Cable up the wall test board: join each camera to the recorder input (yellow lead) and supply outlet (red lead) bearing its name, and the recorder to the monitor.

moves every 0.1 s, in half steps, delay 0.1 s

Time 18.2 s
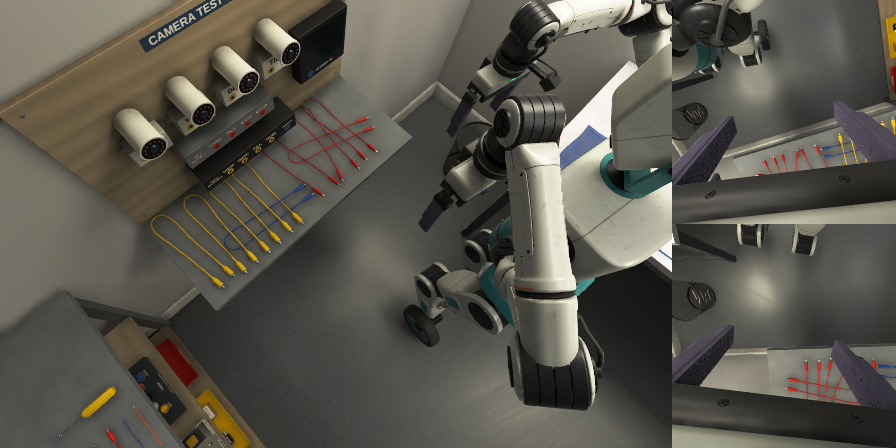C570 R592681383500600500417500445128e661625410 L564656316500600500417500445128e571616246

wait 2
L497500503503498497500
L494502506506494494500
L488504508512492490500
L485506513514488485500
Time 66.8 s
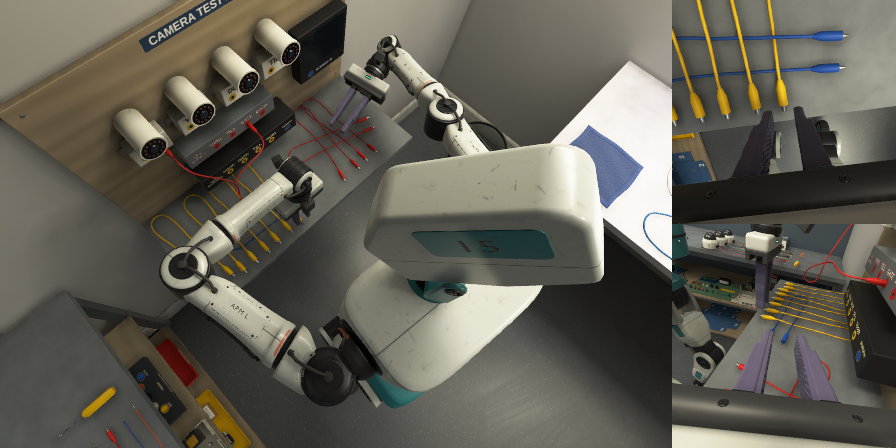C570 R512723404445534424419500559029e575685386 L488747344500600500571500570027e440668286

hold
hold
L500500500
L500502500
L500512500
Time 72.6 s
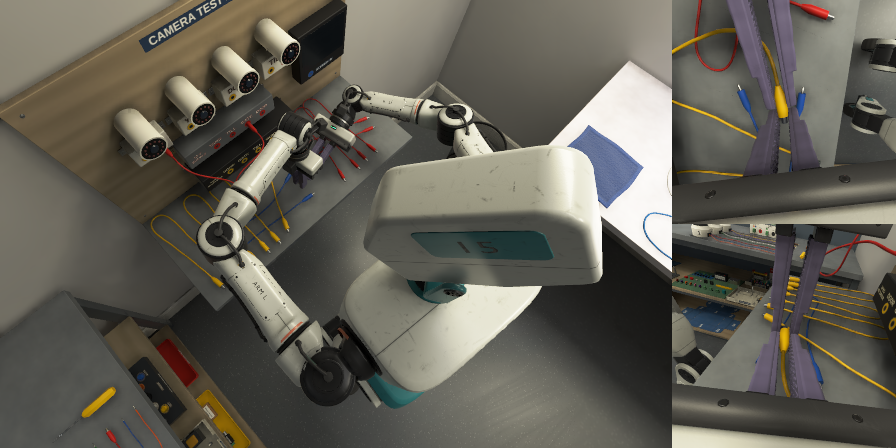C570 R489740374447536423418500557013e585692388 L486741369500600500581500441013e454668301

hold
L500500500500500500513
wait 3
L496494493
L488480481500498500500
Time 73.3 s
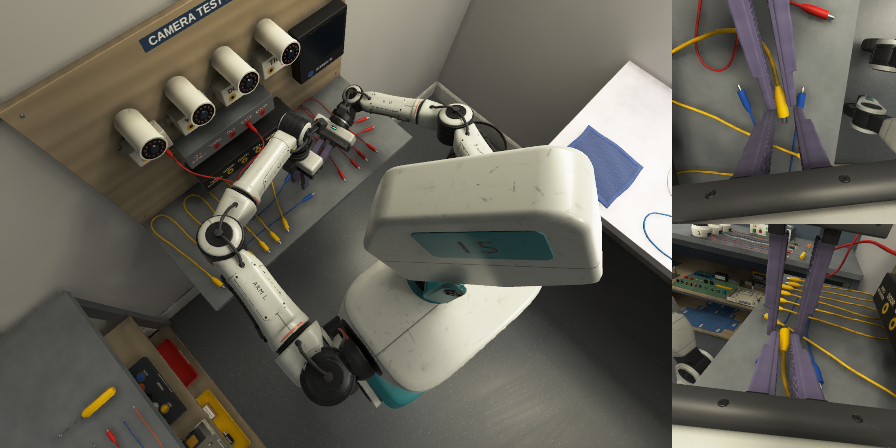C570 R489740374447536423418500557013e585692388 L486741369500600500581500441026e454668301

L483480465500486500500
L482494449500466500500
L483508438500452500500
L484514434500444500500
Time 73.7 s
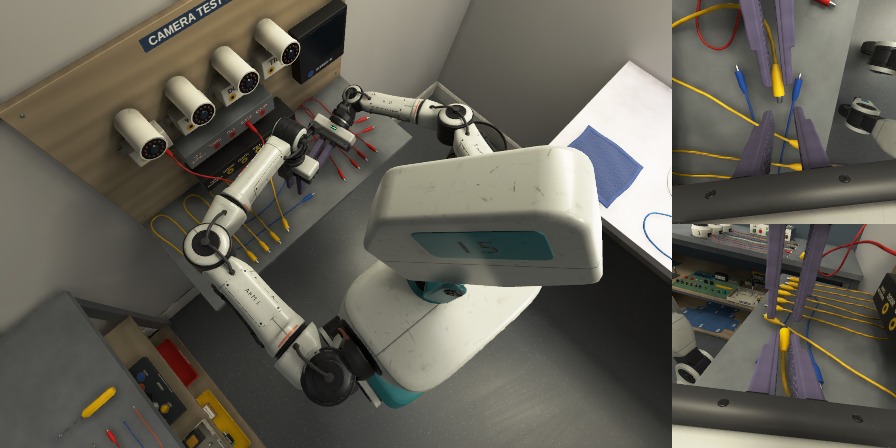C570 R489740374447536423418500557013e585692388 L483738362500600500587500451026e448666296

L485518431500442500500
L485518431500440500500
L486520433498442499500
L485522438498446499500e473502452
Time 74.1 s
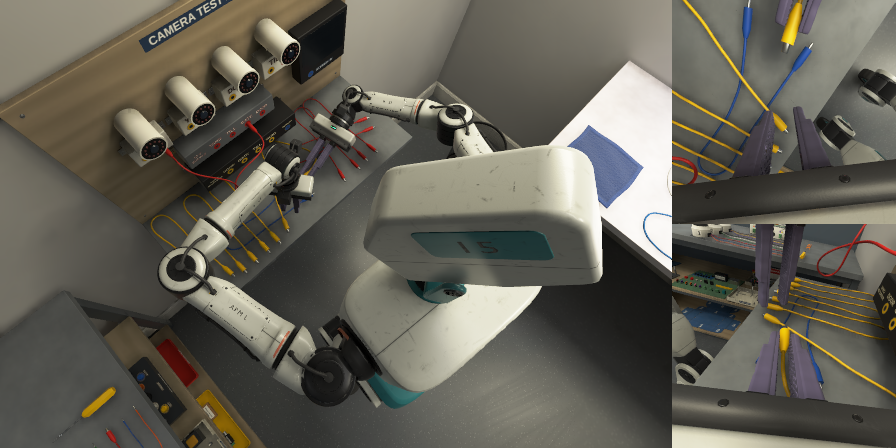C570 R489740374447536423418500557013e585692388 L480742347500600501600500492026e439667284

L490528453500458500500
L494536475500476500500
L499532490
L499516496498498501500
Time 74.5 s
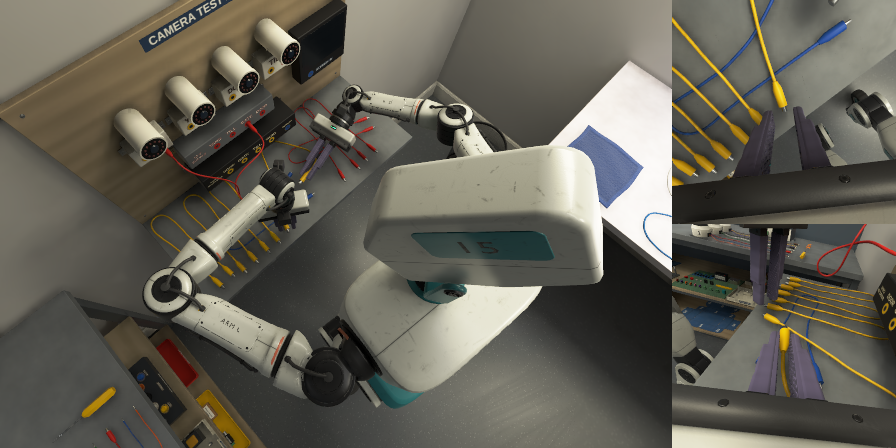C570 R489740373447536423418500557013e585692388 L477748337500600501597500523026e435669276

hold
hold
hold
L501502504500488500500
